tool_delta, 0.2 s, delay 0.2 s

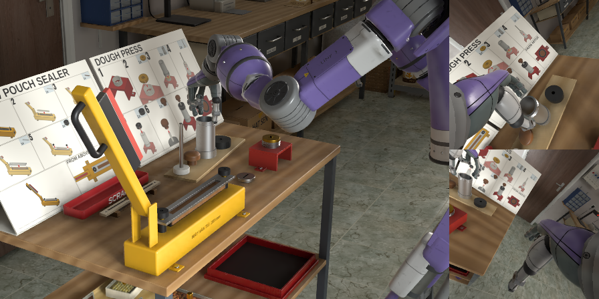R 322 563 1988, 0 100 0, -82 0 57, 96, tips 15 -12 123, 21 106 124, 4 106 125, -13 107 122. L -40 615 1828, 1 100 0, 58 0 -82, 61, tips 15 -9 124, 24 -85 126, 6 -85 125, -10 -40 66. Base. Camera 737, 0 36 93, 100 -1 0

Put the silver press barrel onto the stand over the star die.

R500500500 L500500524500500500496t500497500i500502500m500503500r500500500 B500500500
